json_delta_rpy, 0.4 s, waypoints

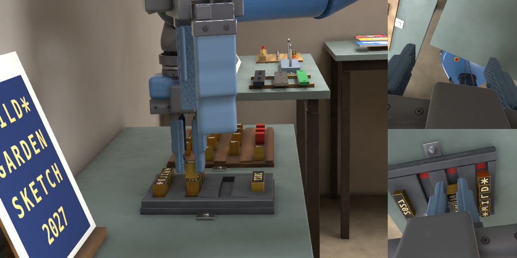R 522 -70 887, 0 0 -100, 97 -26 0, 16. L 550 265 1028, 0 0 -100, 0 -100 0, 94. Base. Camera 630 780 1125, -13 -97 -22, -99 14 -5

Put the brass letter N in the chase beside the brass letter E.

{"right": {"position": {"x": 0.4, "y": -0.3, "z": -23.4}, "rotation": {"roll": 0.2, "pitch": -0.2, "yaw": 0.0}, "grip": 0.00}, "left": {"position": {"x": 0.1, "y": 0.0, "z": 0.0}}, "base": {"forward": 0.1, "left": 0.0, "turn_left": 0.0}}
